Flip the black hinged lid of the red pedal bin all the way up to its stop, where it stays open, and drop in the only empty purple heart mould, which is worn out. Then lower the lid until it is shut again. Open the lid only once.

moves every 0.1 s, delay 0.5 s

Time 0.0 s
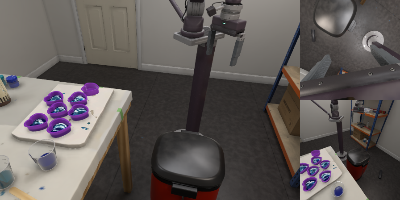C535 R571582436500600500446500584110e557478485

hold
R495504498499501500500
R487511494497503501500
R479521490495506501500
R472529488492508500500
R469535488489510498500
R470539489487512496500
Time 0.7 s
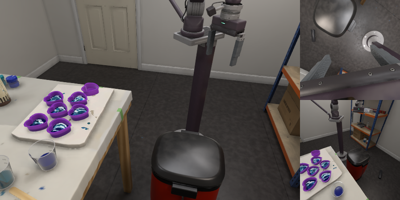C535 R570583435500600499447501585110e557478485

R474540492487512494500
R478540495488511493500
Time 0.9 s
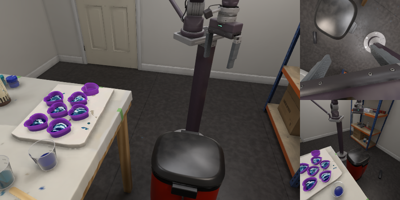C535 R567586434499600496450503586110e556479483

R481541497488511491500
R484542499488511491500
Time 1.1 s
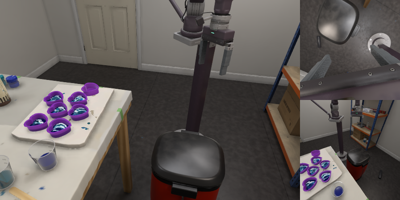C535 R559596430501599487458512590110e555481480

R488543501488511492500
R490545502487511493500
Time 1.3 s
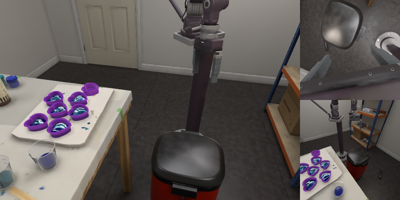C535 R555603429503598480465520591110e555484476

R492545503487512495500e492559462
R495544504487513498500
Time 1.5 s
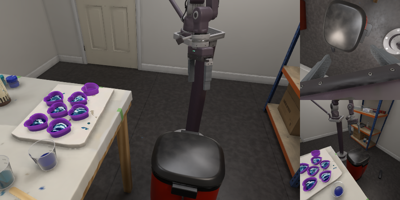C535 R550614428509595469476532592110e554490470

R497542504487513501500
R498541504488514503500
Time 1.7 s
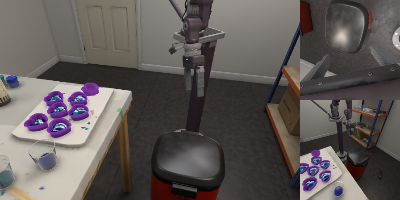C535 R548623428512591460486541590110e551498462

R499540503489514504500e516572484
R501541504490514505500e511571491
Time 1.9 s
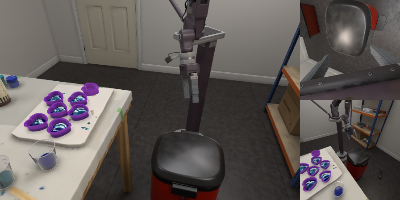C535 R546633429512586451495550586110e549510454

R503539504492512505500e503563498
R503535503494510504500e503552502
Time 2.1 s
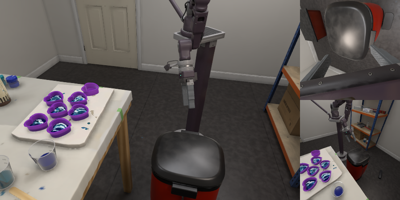C535 R546642430505581442503558581110e549526447

R504528501495506502500e507539504
R504523500497502501500
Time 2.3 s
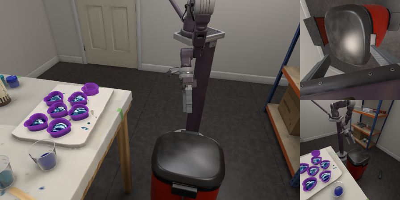C535 R545648430499578437508563577110e552541444

R503515500
R502506500500500500500
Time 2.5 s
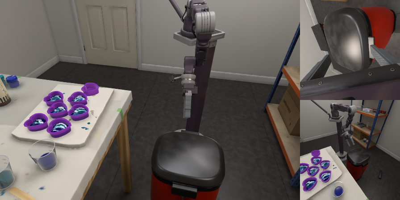C535 R546657431490573433513568572110e552555443

R501501500
hold
